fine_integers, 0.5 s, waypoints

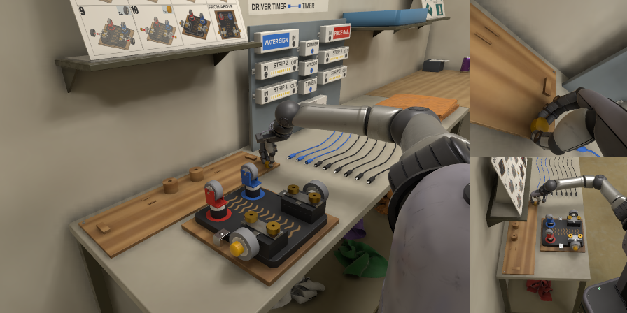R 446 -568 15, 0 0 -100, 71 -71 0, 17, tips 12 24 104, 20 53 105, 5 54 105, -8 34 49. Base. Camera 154 268 426, 40 -82 -40, -91 -42 -5
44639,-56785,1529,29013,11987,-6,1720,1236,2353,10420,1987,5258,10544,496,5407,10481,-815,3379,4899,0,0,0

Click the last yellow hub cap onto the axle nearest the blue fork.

40461,-53606,6549,32078,11439,2321,193,1335,3755,10018,1909,4458,10254,497,4721,10190,-819,3578,4697,-5,-14,-1
